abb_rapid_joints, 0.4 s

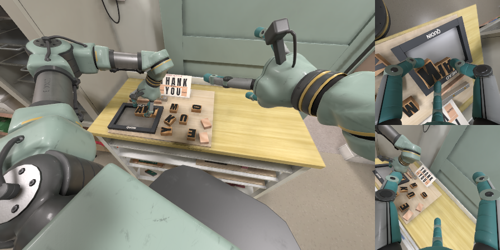R joints 115 28 -89 142 57 -70 -159, 413 81 379, 60 74 -29, 78 -63 0, 142, tips 0 -82 147, 71 41 147, -71 41 147. L joints 103 62 -112 110 -144 133 116, 395 449 108, -22 41 -89, -43 78 46, 59, tips 0 37 147, 33 -19 147, -33 -19 147. Torso joints 315. Base. Camera 92 40 545, 55 32 -77, 50 -87 0
T_ROB_R: MoveAbsJ [115.2,28.0,-89.1,141.9,57.5,-70.4,-159.4], vmax, fine, tool0;
T_ROB_R: g_MoveTo 142.1;
T_ROB_R: Set_thumb [0.0,-81.8,146.7];
T_ROB_R: Set_index [70.7,40.8,146.7];
T_ROB_R: Set_middle [-70.7,40.8,146.7];
T_ROB_L: MoveAbsJ [103.4,62.2,-112.0,109.5,-143.7,132.7,115.6], vmax, fine, tool0;
T_ROB_L: g_MoveTo 59.4;
T_ROB_L: Set_thumb [0.0,36.6,146.6];
T_ROB_L: Set_index [33.0,-19.3,146.8];
T_ROB_L: Set_middle [-33.2,-19.2,146.7];
Set_torso [315.3];
Set_base [0.0,0.0,0.0];

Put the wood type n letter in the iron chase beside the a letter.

T_ROB_R: MoveAbsJ [115.1,28.1,-89.1,141.9,57.5,-70.4,-159.5], vmax, fine, tool0;
T_ROB_L: MoveAbsJ [105.4,70.8,-116.1,100.6,-147.8,124.3,99.0], vmax, fine, tool0;
T_ROB_L: g_MoveTo 43.8;
T_ROB_L: Set_thumb [0.0,36.6,146.8];
T_ROB_L: Set_index [28.5,-17.4,145.8];
T_ROB_L: Set_middle [-28.7,-17.6,145.9];
Set_base [0.0,-0.2,0.0];
